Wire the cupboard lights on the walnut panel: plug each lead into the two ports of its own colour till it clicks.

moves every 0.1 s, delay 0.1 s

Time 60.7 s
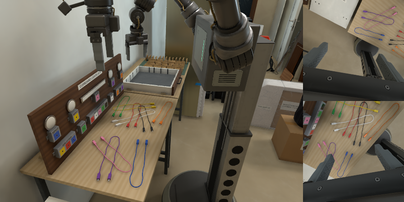C529 R479587517497600506588500548092e510483561 L466549386500600500503500600110e527482371

R502516517502536501500e485518512
R502516517502536500496e484519513
R501516517502536500500
R500516517503535500497
R500517517503536500500
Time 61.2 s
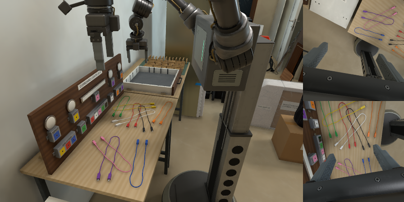C529 R480595526502599510599500486082e503491566 L466549386500600500503500600110e527482371

R500517516502536499496
R500516517502535499500e488524519
R500516517502535499497e489525521
R499516518502535499500
R499516517502536498496
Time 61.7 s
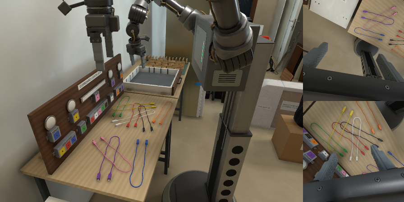C529 R480604535511599511571500429075e498502574 L466549386500600500503500600110e527482371

R499516517501536498500
R499517517501535498497
R498517517501535498500e498527528
R498516517501535498497e500528529
R498516518500536498500e504525530
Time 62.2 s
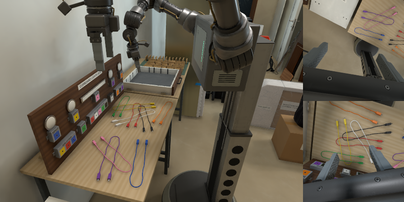C529 R479612544519598503515500401065e496513586 L466549386500600500503500600110e527482371

R498516518500536498496
R498516517500535498500
R497515516500533498500
R498510510499521499500
hold
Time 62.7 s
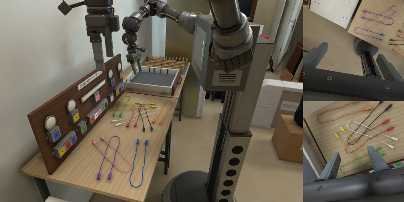C529 R478621552521597490455500411061e500525601 L466549386500600500503500600110e527482371

R500500500500501500500
hold
hold
R494507506500513500497
R489515513500527499493
